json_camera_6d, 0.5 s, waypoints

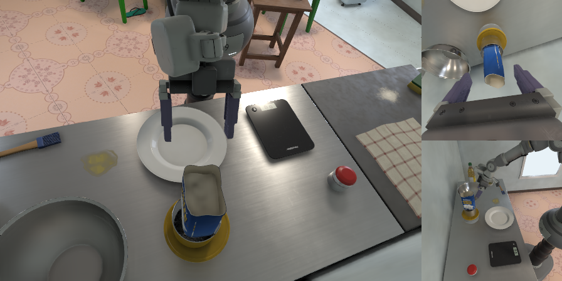R -20 -17 425, -5 87 49, 98 -5 18, 94. Camera 664, 12 -54 -83
{"arm": {"position": [-0.020, -0.017, 0.425], "rotation": [-0.180, -0.488, 0.854, 0.983, -0.049, 0.179], "gripper": 0.094}}

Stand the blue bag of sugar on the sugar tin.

{"done": true}
